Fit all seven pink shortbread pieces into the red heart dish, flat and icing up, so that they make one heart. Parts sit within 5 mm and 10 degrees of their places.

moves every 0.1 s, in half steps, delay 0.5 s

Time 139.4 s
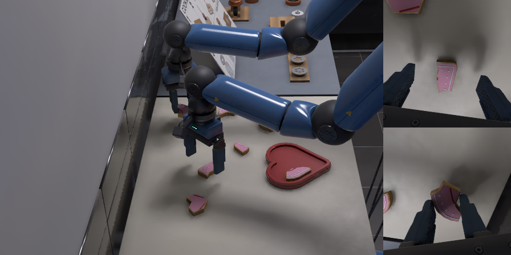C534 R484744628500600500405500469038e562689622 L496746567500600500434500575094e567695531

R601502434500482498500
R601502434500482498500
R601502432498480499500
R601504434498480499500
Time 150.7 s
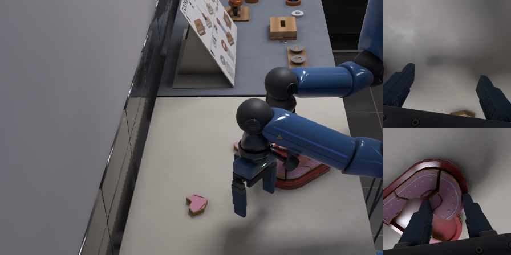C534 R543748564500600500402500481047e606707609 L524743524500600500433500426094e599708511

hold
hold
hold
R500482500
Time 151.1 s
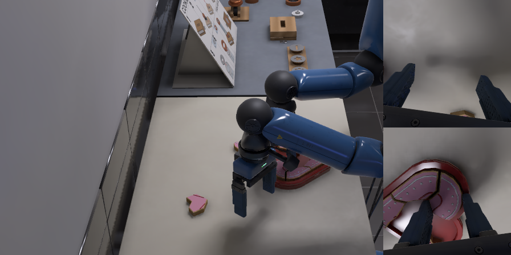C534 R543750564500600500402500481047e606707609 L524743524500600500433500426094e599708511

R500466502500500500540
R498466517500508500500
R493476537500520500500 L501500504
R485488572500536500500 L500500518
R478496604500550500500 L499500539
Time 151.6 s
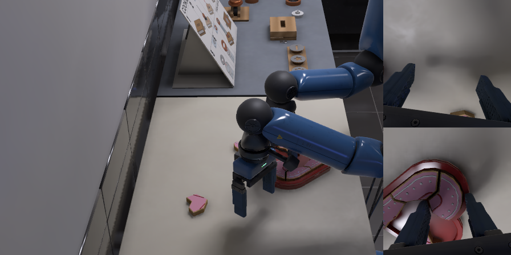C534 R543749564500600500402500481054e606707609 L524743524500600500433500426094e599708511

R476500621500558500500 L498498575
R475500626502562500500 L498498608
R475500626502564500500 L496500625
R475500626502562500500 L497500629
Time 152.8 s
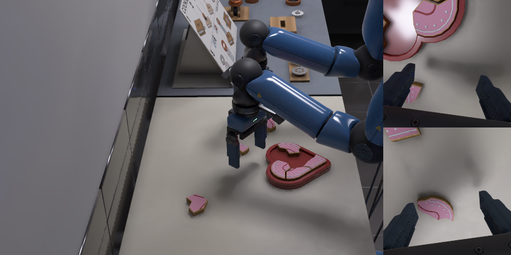C534 R531743621500600499431501572094e608708617 L523743572500600499433500426094e587704525

L500498500
hold
hold
hold
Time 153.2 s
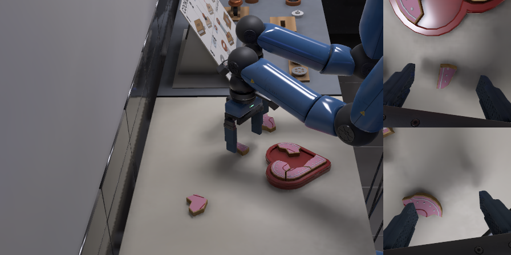C534 R530743626501600500437501578094e606707618 L523746588500600499433500426094e581700535

L498500500
hold
hold
L500498500
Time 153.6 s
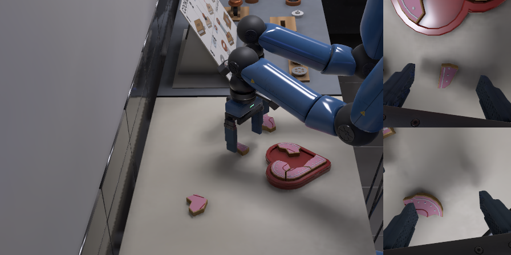C534 R530743626500600500437500578094e606708618 L523746588500600500433500426094e581700535

hold
hold
L493510504500500500460
L487522507500502500460
L488528509500502500460
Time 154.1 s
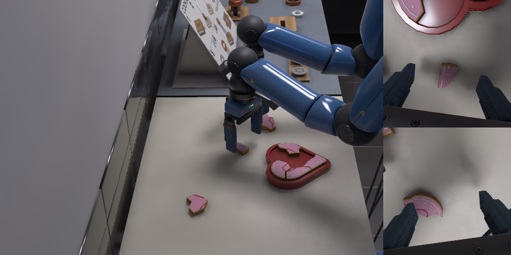C534 R530743626500600500437500578094e606708618 L522746589500600500433500426094e581700535

L491528506
L497518503
L500508500500500500461
hold
L500500500
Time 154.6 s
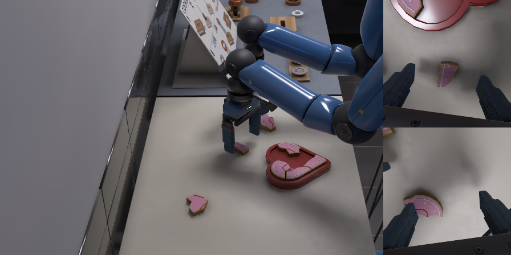C534 R530743626500600500437500578094e606708618 L521748589500600500432500427094e579699536

L500500500500500502479
hold
hold
L500500500500500500497
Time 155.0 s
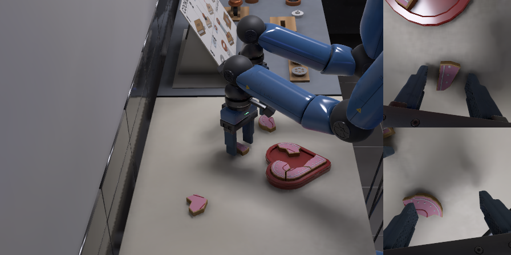C534 R530743626500600500437500578094e606708618 L520753590501600500432500427054e579699537

hold
hold
hold
hold
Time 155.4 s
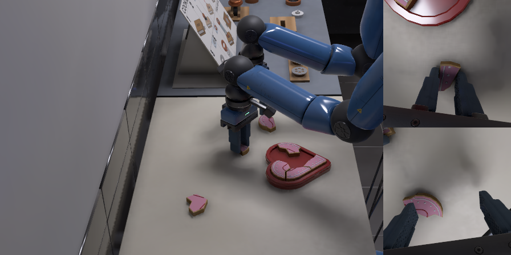C534 R530743626500600500437500578094e606708618 L520753590500600500432500427026e579699537

L500482500
L502466500
R503502495 L516460496
R510502489 L533464490
R518504479 L563474478500502498500
R523508470 L589484468500504498500
R526510465 L602494463500506500500
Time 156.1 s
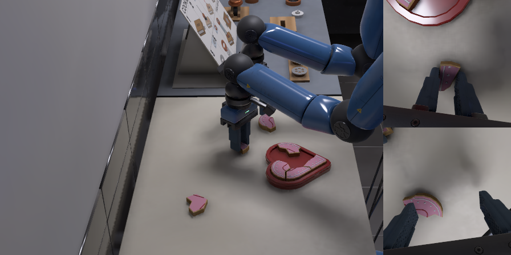C534 R530743626500600500437500578094e606708618 L520750590500600500432500427025e579699537

R525508467 L606500462
R517506475 L604504464500504500500
R509504485 L597508468500504498500
R505502495 L572508476500504498500
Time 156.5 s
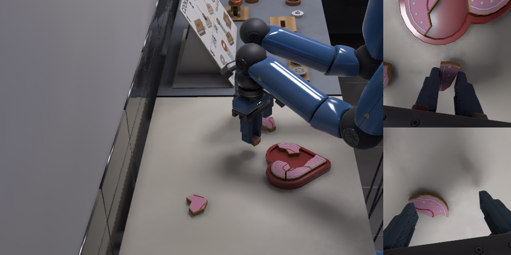C534 R532744624500600500437500578094e608708618 L527744588500600500431500427025e584701534

L544506485
L519504493
hold
L500500500
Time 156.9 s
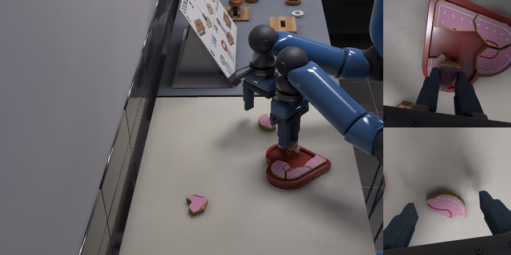C534 R537746617500600500437500578094e614708617 L553743579499600500429500430025e600707521

hold
R500502500500498500493
R505510505 L500504500500502500500
R512520507500500500486 L500508500
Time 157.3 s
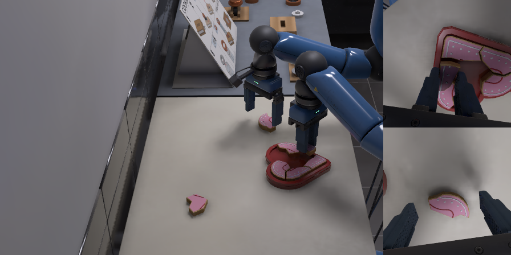C534 R537746616500600500437500578094e615708617 L561744576500600500428500431025e606708514

R512526507 L500514500
R508526508 L500518500
R505520505 L500518500
R500510500 L500514500
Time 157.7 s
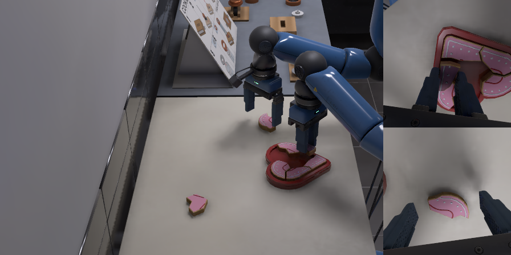C534 R537746616500600500436500577094e615708617 L561744576500600500428500431025e606708514

L500508500
R500500500 L502504500
L502502500
hold
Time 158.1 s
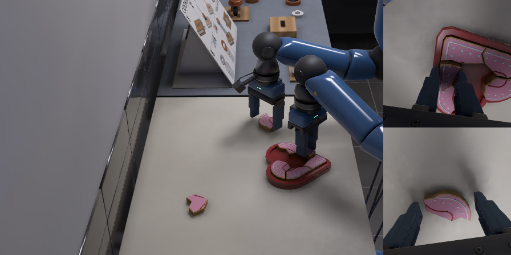C534 R539751618500600500437500577080e618708617 L561747576500600500427500432025e606708513

R500500500500500500484 L500500500500502500506
hold
hold
hold
